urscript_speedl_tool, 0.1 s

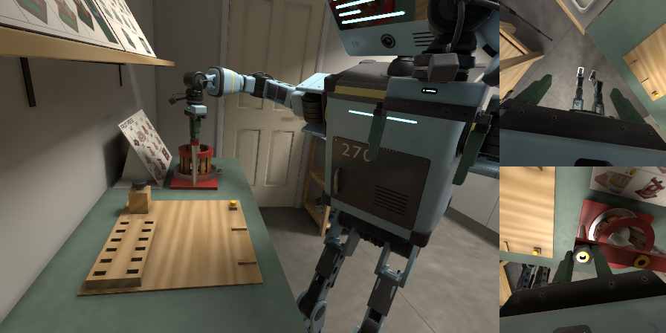R -200 255 1038, 0 100 0, -55 0 83, 34. L 259 110 382, 0 100 0, -69 0 72, 110. Base. Camera 494, 3 34 94, 100 -8 0

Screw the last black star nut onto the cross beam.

speedl(in_tool([-0.008, 0.007, 0.002, 0.02, 0.00, 2.05]), a=5) # right
rq_move(198) # right
speedl(in_tool([0.000, 0.000, 0.000, 0.00, 0.00, 0.00]), a=5) # left
rq_move(0) # left
set_base([0.000, 0.000, 0.00])
